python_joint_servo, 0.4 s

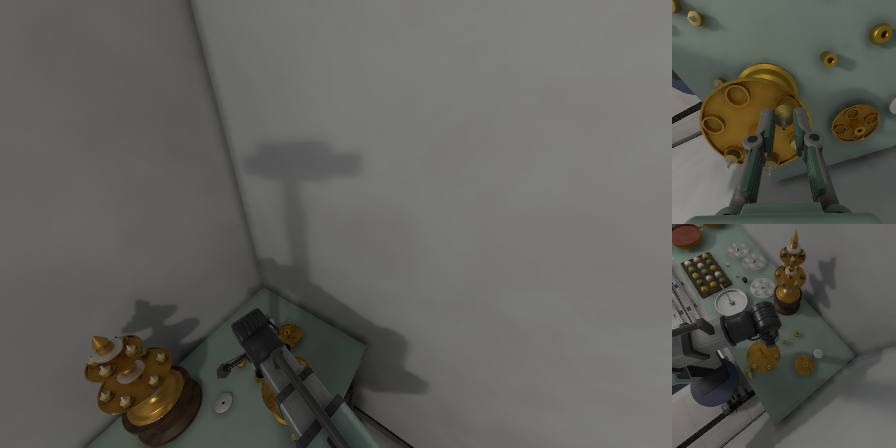R joints -76 91 56 56 0 -91 100, 188 553 171, 0 -1 -100, 41 91 -1, 19. Torso joints 699. Base. Camera 31 216 909, 71 43 -56, 52 -85 0
arm.servo_j([-1.325, 1.586, 0.056, 0.056, 0.001, -1.592, 1.751])
arm.gripper.move(0.019)
torso.move(0.699)
base.move(0.000, 0.000, 0.000)

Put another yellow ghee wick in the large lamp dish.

arm.servo_j([-1.322, 1.554, 0.056, 0.056, 0.001, -1.560, 1.748])
arm.gripper.move(0.016)
